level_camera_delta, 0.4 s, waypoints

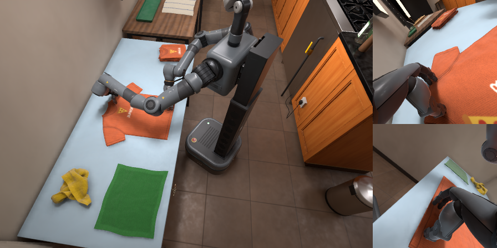R -78 1023 815, 0 100 0, -12 0 -99, 62, tips 16 7 123, 27 86 124, 6 86 124, -16 86 121. L -441 1021 863, 0 100 0, -12 0 -99, 62, tips 17 -7 123, 27 -86 125, 6 -86 125, -16 -87 121. Base. Camera 1841, 2 84 54, 100 -2 0

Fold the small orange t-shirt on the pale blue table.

R500502500500500500501t501499500i500500500m500500500r500500500 L500502500499500500501t500499500i500500500m500500500r500500500 B500500500
